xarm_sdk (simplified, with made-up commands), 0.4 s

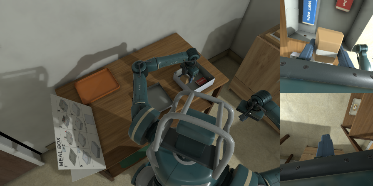R 432 -137 138, 1 0 -100, 0 100 0, 0. L 520 248 109, -1 0 -100, -31 -95 0, 54. Base. Camera -196 -29 1075, 39 39 -83, 62 -78 -8
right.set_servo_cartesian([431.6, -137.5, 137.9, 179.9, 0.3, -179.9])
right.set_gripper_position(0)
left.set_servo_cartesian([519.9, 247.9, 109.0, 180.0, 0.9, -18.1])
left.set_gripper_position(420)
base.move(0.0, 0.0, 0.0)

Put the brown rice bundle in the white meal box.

right.set_servo_cartesian([431.4, -137.7, 138.2, 179.8, 0.3, -179.9])
left.set_servo_cartesian([541.8, 214.4, 108.1, 180.2, 0.5, -19.6])
left.set_gripper_position(344)
base.move(0.1, -0.1, 0.0)
